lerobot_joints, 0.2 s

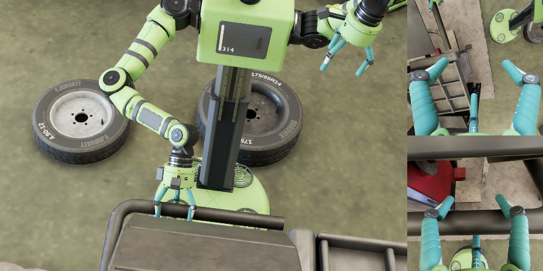R joints 68 32 -69 93 -149 72 29, 671 -130 1186, 75 1 -66, 34 -86 37, 85. L joints 163 34 -128 69 -32 109 -44, 400 221 1572, 10 -22 -97, -97 -25 -5, 102. Torso joints 932. Camera 1470 -75 2590, -62 0 -79, -11 99 8
{"right_j1.pos": 68.5, "right_j2.pos": 31.6, "right_j3.pos": -69.4, "right_j4.pos": 93.1, "right_j5.pos": -148.6, "right_j6.pos": 72.0, "right_j7.pos": 29.2, "right_grip.pos": 83, "left_j1.pos": 162.5, "left_j2.pos": 34.3, "left_j3.pos": -127.9, "left_j4.pos": 69.1, "left_j5.pos": -32.0, "left_j6.pos": 108.6, "left_j7.pos": -43.8, "left_grip.pos": 100, "t1.pos": 932.2}

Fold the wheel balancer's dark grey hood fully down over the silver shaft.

{"right_j1.pos": 69.4, "right_j2.pos": 33.2, "right_j3.pos": -68.6, "right_j4.pos": 98.0, "right_j5.pos": -147.3, "right_j6.pos": 75.9, "right_j7.pos": 30.0, "right_grip.pos": 100, "left_j1.pos": 162.9, "left_j2.pos": 34.5, "left_j3.pos": -127.8, "left_j4.pos": 69.5, "left_j5.pos": -32.0, "left_j6.pos": 108.6, "left_j7.pos": -43.5, "left_grip.pos": 100, "t1.pos": 932.3}
